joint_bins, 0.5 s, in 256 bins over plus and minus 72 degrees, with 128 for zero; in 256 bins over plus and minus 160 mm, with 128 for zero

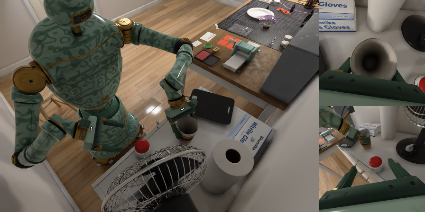R joints 42 38 -13 137 -145 87 -21, 520 -133 128, 58 67 -47, 75 -66 0, 91. L joints 99 30 -80 98 -152 87 28, 669 85 69, 58 -16 -80, -28 -96 0, 79. Torso joints 167. Camera 851 -253 709, -44 44 -79, 73 69 -2

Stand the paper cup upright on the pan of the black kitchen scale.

128 128 128 128 128 128 128 211 137 140 131 133 132 139 127 171 128
